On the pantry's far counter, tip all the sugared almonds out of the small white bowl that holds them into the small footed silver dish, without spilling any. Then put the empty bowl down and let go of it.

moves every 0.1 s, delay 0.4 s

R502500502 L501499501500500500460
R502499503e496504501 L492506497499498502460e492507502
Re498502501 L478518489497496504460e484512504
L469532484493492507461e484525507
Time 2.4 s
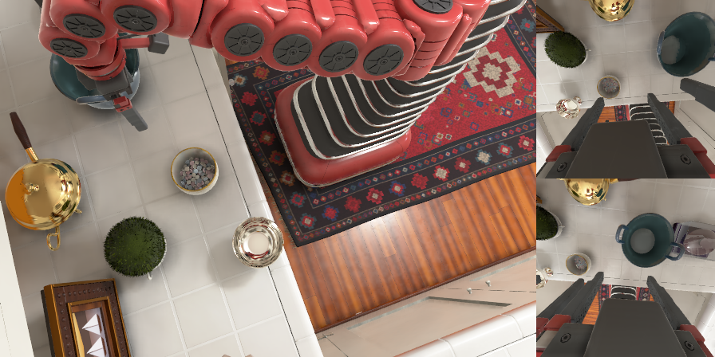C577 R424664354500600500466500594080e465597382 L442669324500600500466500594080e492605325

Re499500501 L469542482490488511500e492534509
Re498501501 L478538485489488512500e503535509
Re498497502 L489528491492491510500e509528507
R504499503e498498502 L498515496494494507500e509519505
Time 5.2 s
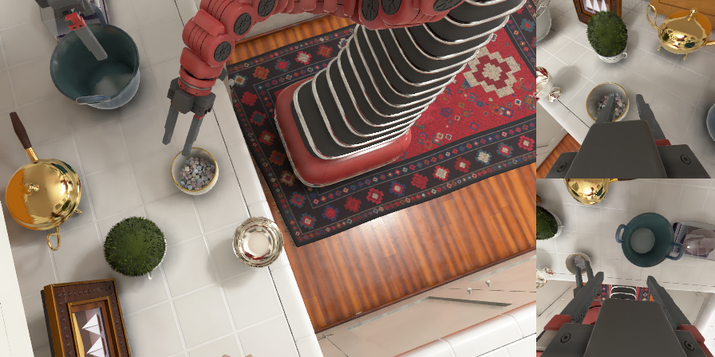C577 R424664354500600500465500594080e464598382 L451713318465572440414500551038e511678390

hold
hold
L502499501
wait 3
L498509495499499500500
L495519491
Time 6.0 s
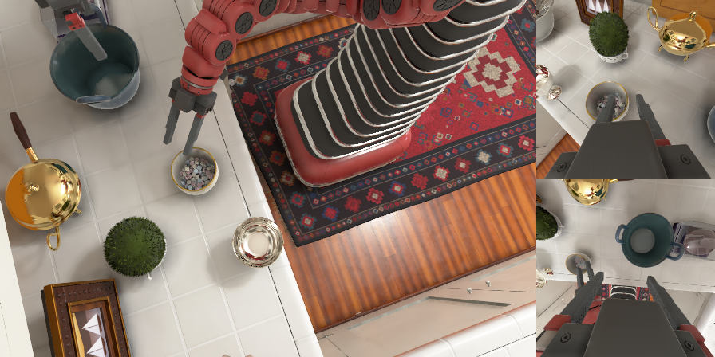C577 R424664354500600500466500594080e464598382 L451713318464571439413500550038e512679391

L494527487
L494528487
L495526489
L496522492
L497516494
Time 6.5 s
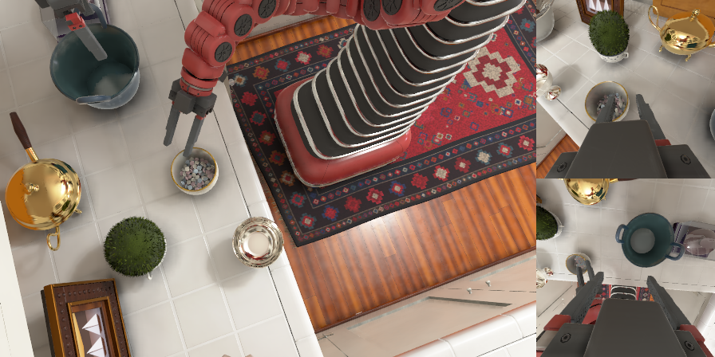C577 R424664354500600500466500594080e464598382 L451716317465571438413500550038e512681390

L497512496
L498507498
L500504499
hold
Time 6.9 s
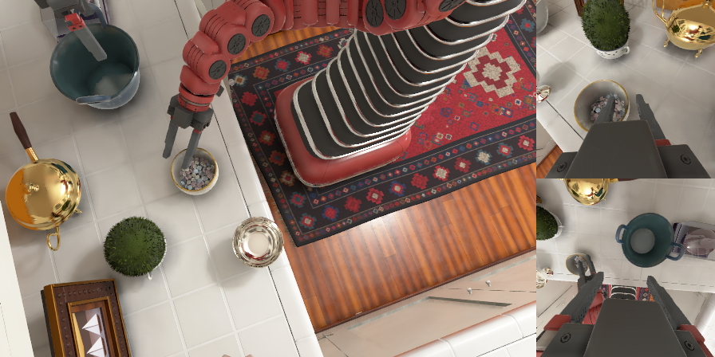C577 R424664354500600500466500594080e464598382 L449725313466570438413501549038e512685385

L501499500500500500462
hold
hold
hold
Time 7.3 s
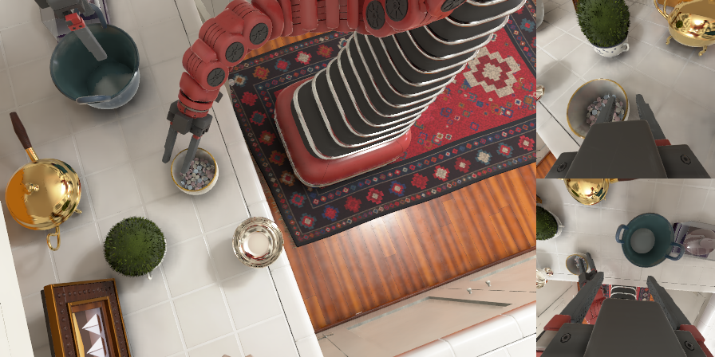C577 R424664354500600500466500594080e464598382 L448728312465570438413500549038e512687383

hold
hold
L501499501
hold
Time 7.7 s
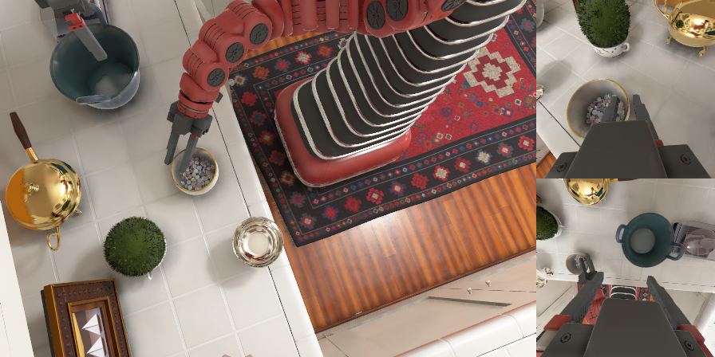C577 R424664354500600500466500594080e464598382 L448728312465570438413500549020e512687383

hold
L502488499
L503476496501500501500
L505464487503496505500
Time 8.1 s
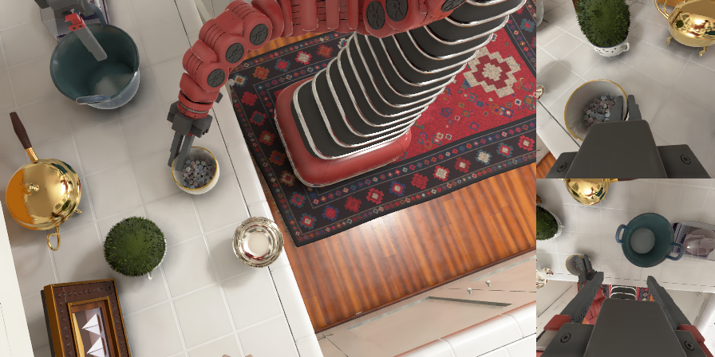C577 R424664354500600500466500594080e464598382 L448728312465571438413500549009e512687383

L507458478506491509500
L511460466508486512500e486475481
L515466459510484513500
L517474454511484513500
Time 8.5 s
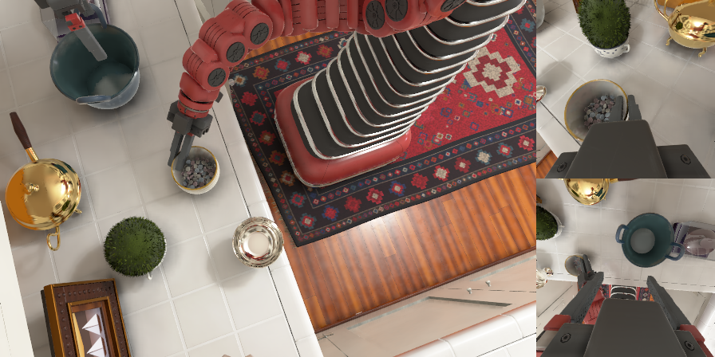C577 R424664354500600500466500594080e464598382 L448726311465571438413500549009e512686383

L518479452511484514500
L518483453510484514500
L517488458509485513500
L512492471506489509500
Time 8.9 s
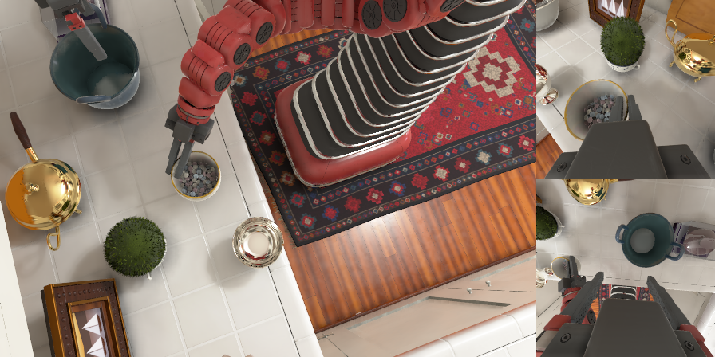C577 R424664354500600500466500594080e464598382 L451714302464572440409486538009e508679379

hold
hold
L502498501
hold
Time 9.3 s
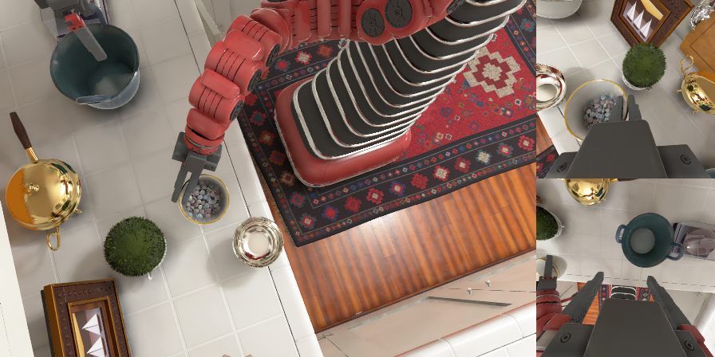C577 R424664353500600500466500594080e464598382 L455709289463573443407470521009e506674367

hold
hold
L505496498504500506500
L510492495507501512500
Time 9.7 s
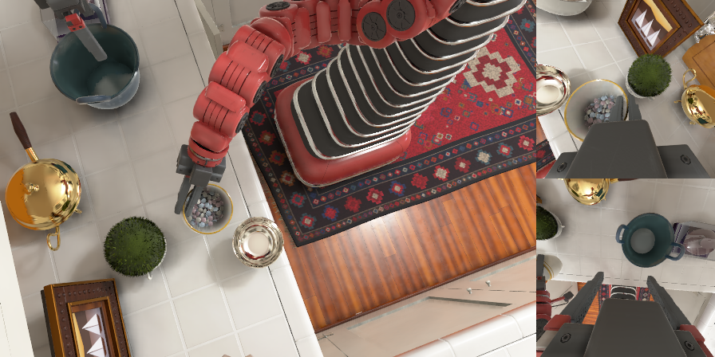C577 R424664353500600500466500594080e464598382 L457707283463573443408464513009e506674364

L515488492511501518500e513496482
L517485490512501520500e515497478
L518483488512500521500e517503472
L518483489512500522500e519504472
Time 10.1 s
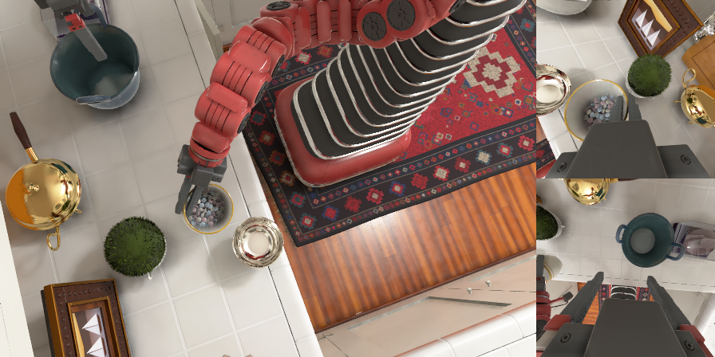C577 R424664353500600500466500594080e464598382 L458707283461573444409461512009e506673364

L519483489512500522500e520503471
L519483490513500522500e522505471
L520483489512500523500e524508469
L520485490512500523500e527514469
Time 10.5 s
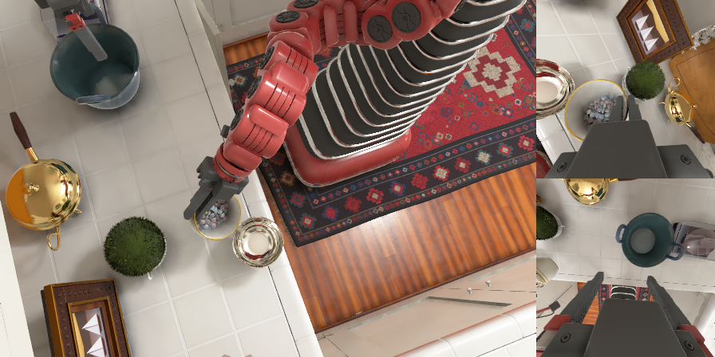C577 R424664353500600500466500594080e464598382 L463703280445570454420441506009e510672358

L519487490512500523500e528516471
L519489491513500522500e528516472
L519491492513501521500e527515475
R502499503 L518492491512500521500e525515478
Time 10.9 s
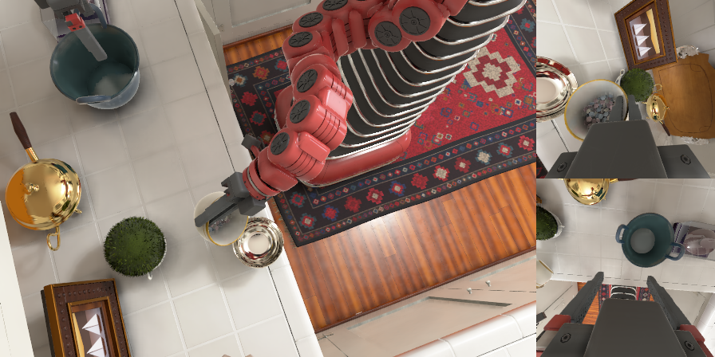C577 R424664353500600500466500594080e464598382 L469699276429560463437422497009e517674349

L517494492511500519500e523515481
L516495493510500518500e521515484
L514497495509500516500e519516487
L512497495508500515500e518516488
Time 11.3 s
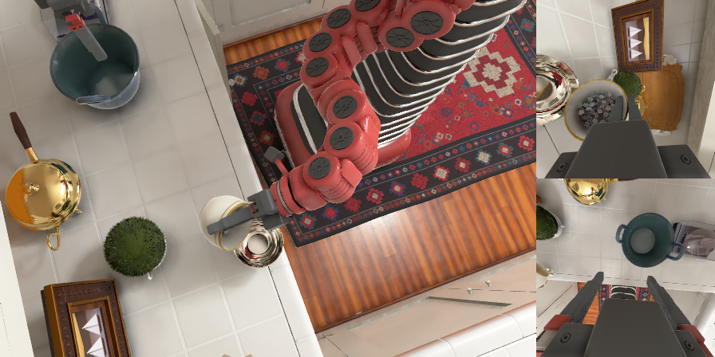C577 R424664353500600500466500594080e464598382 L474696272416545471457411485009e526679340

L512498495507500513500e516514490
L511498496507500512500e515513491
L511498496507500512500e514513492
L511498496506500512500e513512493
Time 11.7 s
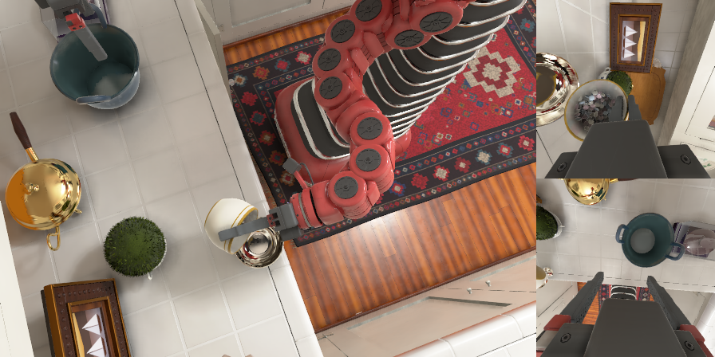C577 R424664353500600500466500594080e464598382 L479695270408531475476406475009e533684335

L510499497506500512500
L510499497506500511500
L511499496507500511500
L510499496507500511500
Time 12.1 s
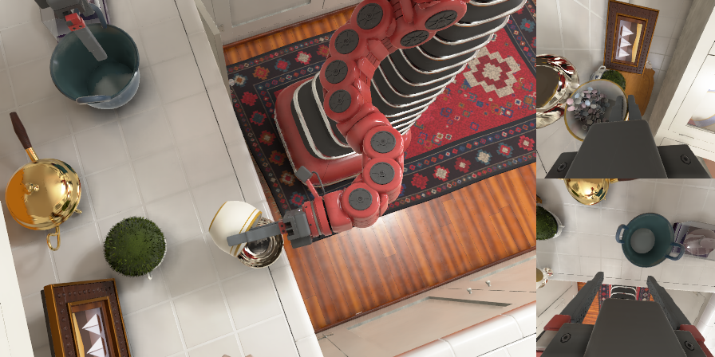C577 R424664353500600500466500594080e464598382 L482695268405521477487406468009e539688332

L510499495507500511500
L511499495506500511500
L510499496506500511500
L511500496506500511500
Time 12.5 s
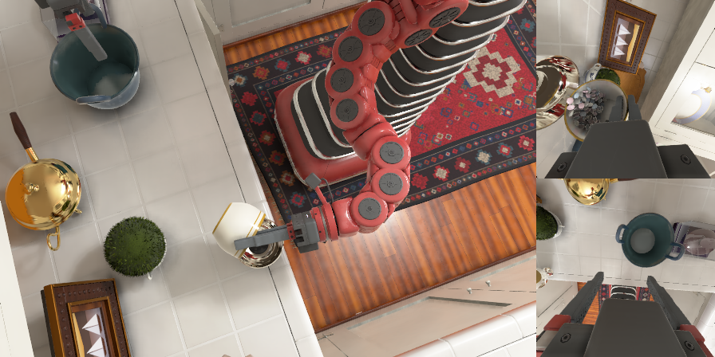C577 R424664354500600500466500594080e464598382 L485695266403509478500408461009e542691330

L511500496506500512500
L510501497507500512500
L511501496507500512500
L510501497507500511500
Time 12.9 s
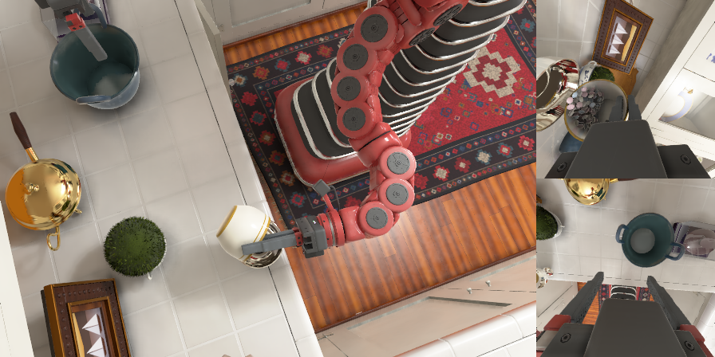C577 R424664353500600500466500594080e464598382 L488695264402499478511412454009e545693328

L510501496507500511500
L509501497506500511500
L509501497506500512500e514515498
L510502497506500512500e515516498
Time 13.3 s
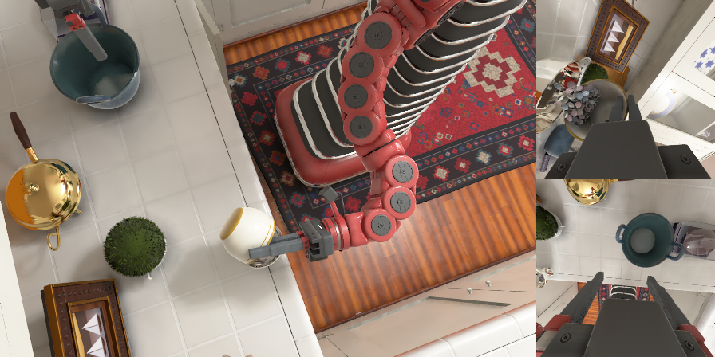C577 R424664353500600500466500594080e464598382 L491696263403489478521417449009e548697326

L510503497507500511500
L510502496507500511500
L507502498
hold
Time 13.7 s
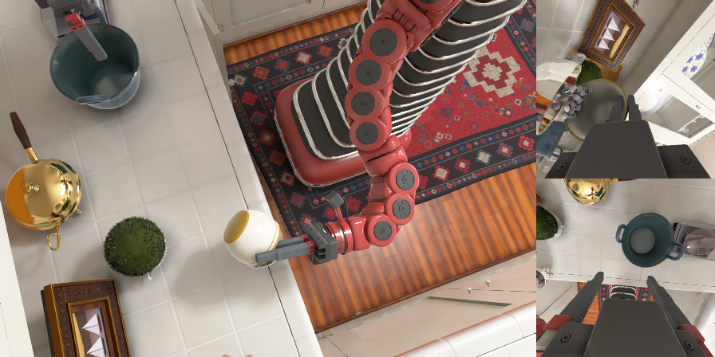C577 R424664354500600500466500594080e464598382 L494697261405477477532425443009e552700325

hold
hold
hold
L500498501500500501500
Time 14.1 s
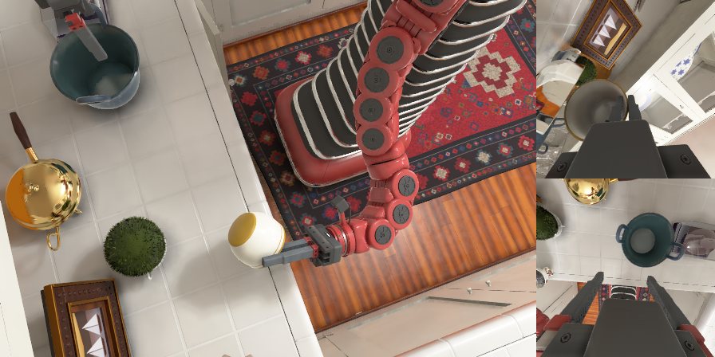C577 R424664353500600500466500594080e464598382 L497698260408469475540432438009e556704324

hold
hold
L495495505496500494500
L490491508492500486500
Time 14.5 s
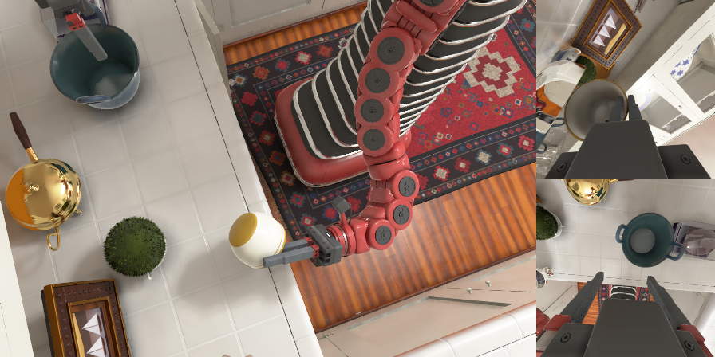C577 R424664354500600500466500594080e464598382 L497698260408469475540433438008e557704324

L485487511489500481500
L483486512488499479500
L482487512487500478500
L482488512487500478500
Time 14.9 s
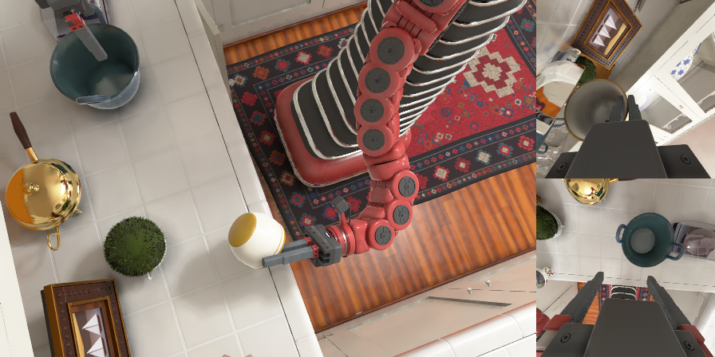C577 R424664353500600500466500594080e464598382 L496697260408471476538431439008e557704324

L482492512487500478500
L482494512487500479500e484487510
L479496514486501479500
L477497517486502479500
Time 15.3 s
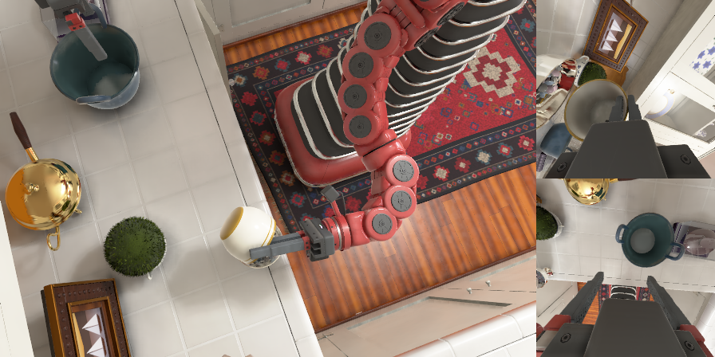C577 R424664354500600500466500594080e464598382 L491694263403491478519416449008e549698327

L474499522485502480500
L473500525484503481500
L471502528484504481500
L472503528483504481500
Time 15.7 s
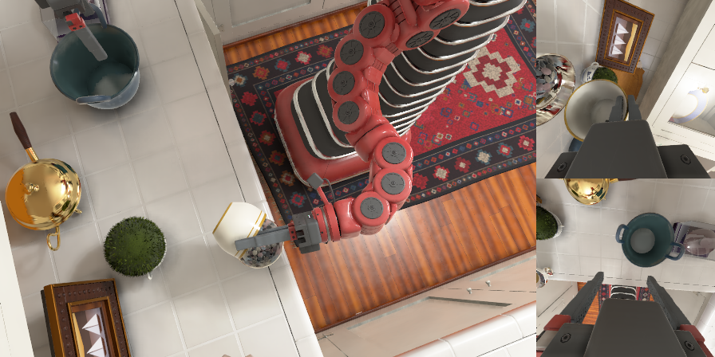C577 R424664354500600500466500594080e464598382 L485692267403512478497407462008e544693329

L472505529483505481500
L474506529483504481500
L474508530484504481500
L475508530484504481500
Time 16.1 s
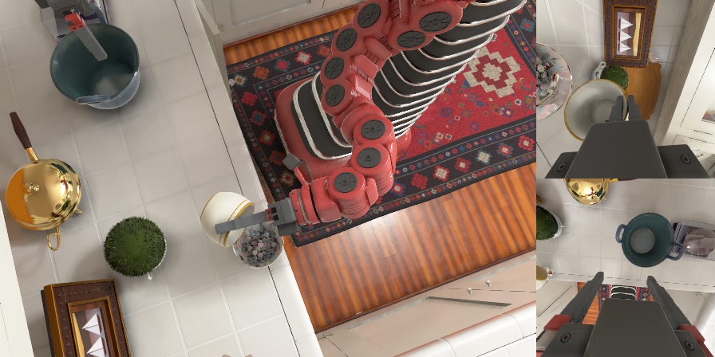C577 R424664354500600500466500594080e464598382 L477693273406528478478405477008e539691335

L476510530484505481500
L477511530483505481500
L479512528483505481500
L481513528483504481500
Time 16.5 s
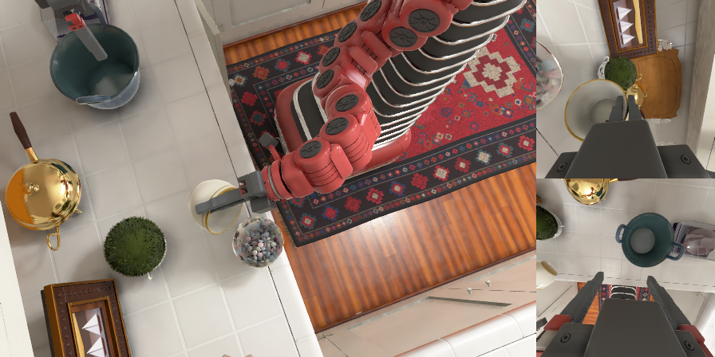C577 R424664354500600500466500594080e464598382 L468696282413543476457410496008e535691341

L482514527483504481500
L483515526483504481500
L484516524484504481500
L486517523484504480500
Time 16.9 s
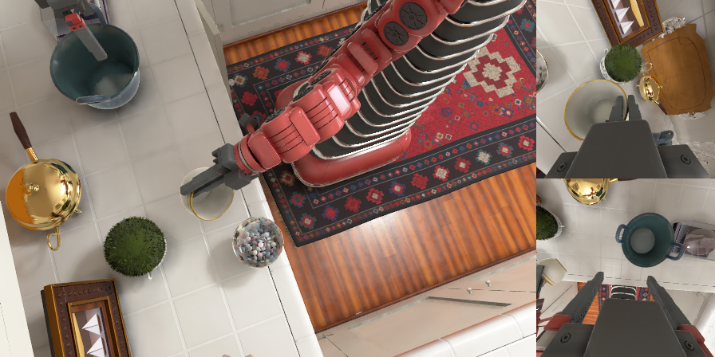C577 R424664354500600500466500594080e464598382 L459700292424558470436425516008e533691345

L488519521484504480500
L490521521483504480500
L492524519483504480500
L494524517484504480500
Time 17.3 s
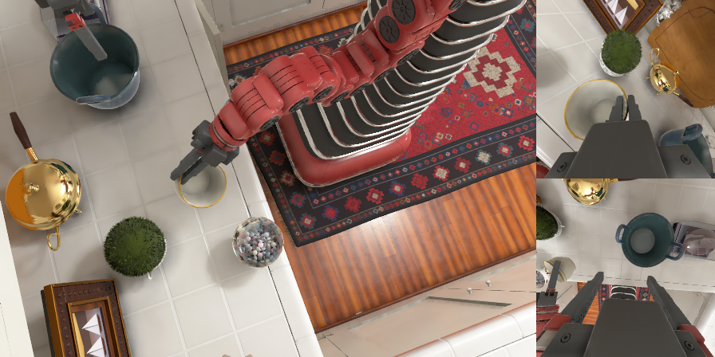C577 R424664354500600500466500594080e464598382 L454705299434566463425441530008e530692348

L495524515484505480500
L496525513485504481500
L496525511488503486500
L497527510
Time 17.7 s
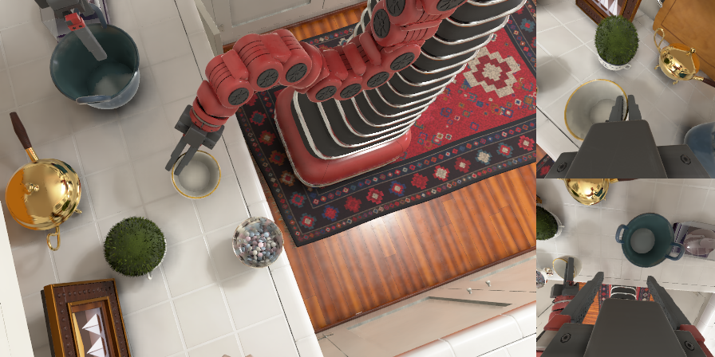C577 R424664354500600500466500594080e464598382 L450713306449571451415469543008e525692350

L498524508497501497500
L499520506
L500513503
hold
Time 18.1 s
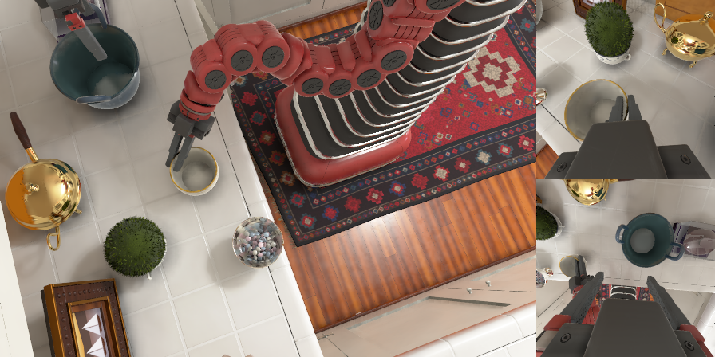C577 R424664354500600500466500594080e465598382 L448722310461571442413493549008e520693354

hold
hold
hold
L501501501500500500530
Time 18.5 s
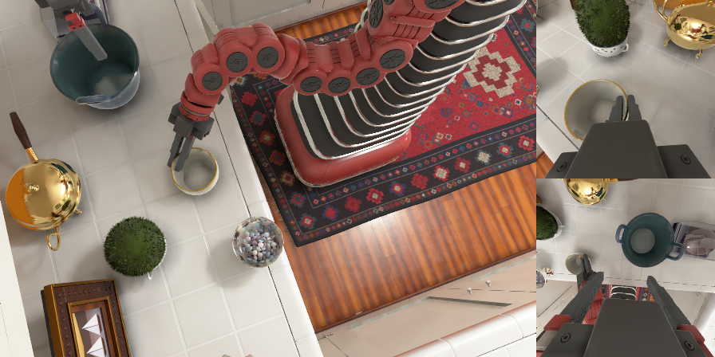C577 R424664354500600500466500594080e465598382 L448728311462571441414495550009e520696356

hold
hold
hold
hold
hold
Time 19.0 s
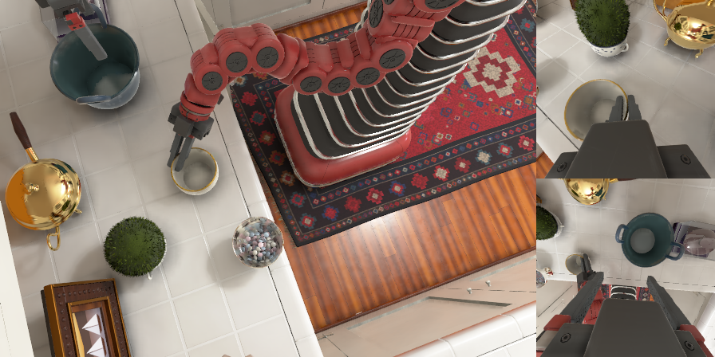C577 R424664354500600500466500594080e464598382 L448728311462571441414496550013e520696356

L501495502
L502488504
L504477507
L507464511
L510455515e494481499
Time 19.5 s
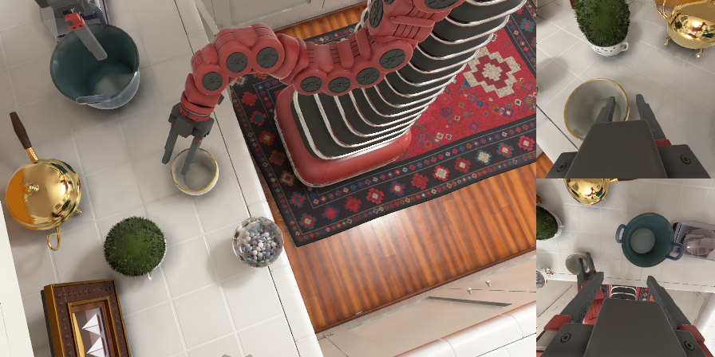C577 R424664354500600500466500594080e464598382 L448728311462571441414496550038e520696356

L511450517
L512450519499500500540e487481515
L511454518499500500540e483485537
L511460518500499500540e481487551
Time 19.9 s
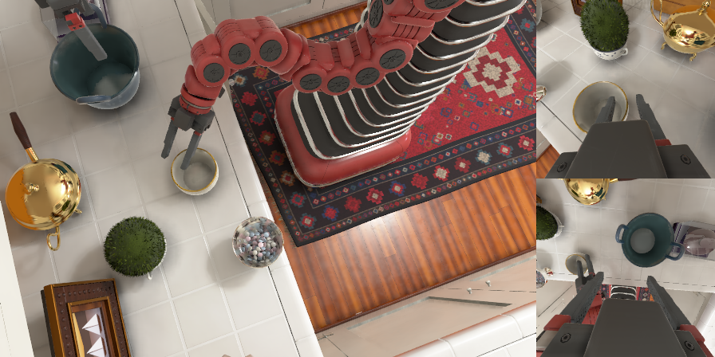C577 R424664354500600500466500594080e464598382 L449721313462571441414495550038e520694356

L510473513500499499540e484489543
L508485508500499499540
L505495503500499499540
L502499501500499499535
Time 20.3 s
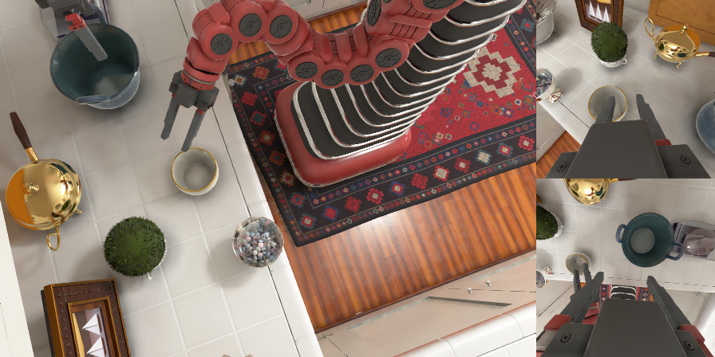C577 R424664354500600500466500594080e464598382 L452706319461570441414495551038e518688360

hold
hold
L501499501
hold
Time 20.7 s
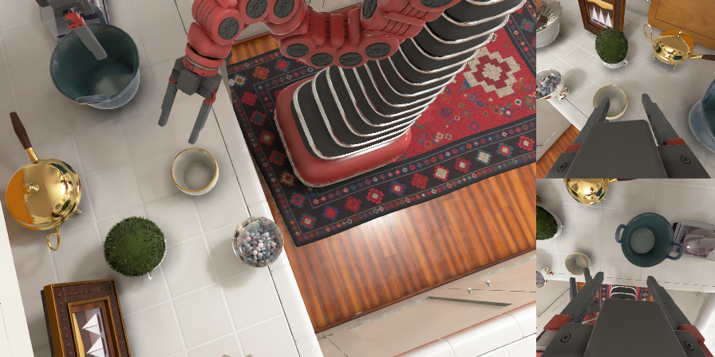C577 R424664354500600500466500594080e464598382 L454700322462571441414495550067e514686371

hold
hold
hold
hold
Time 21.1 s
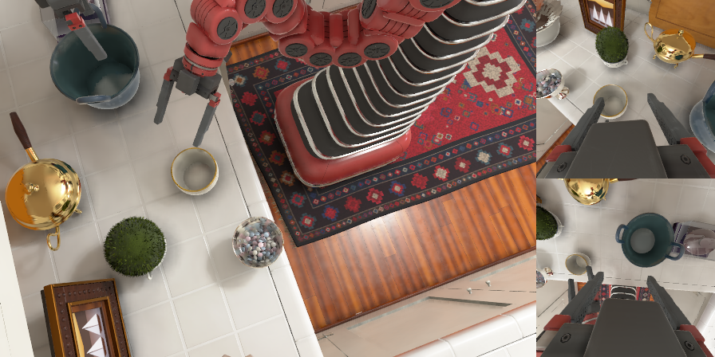C577 R424664354500600500466500594080e465598382 L454701322462571441413496550080e514686371

hold
hold
hold
hold
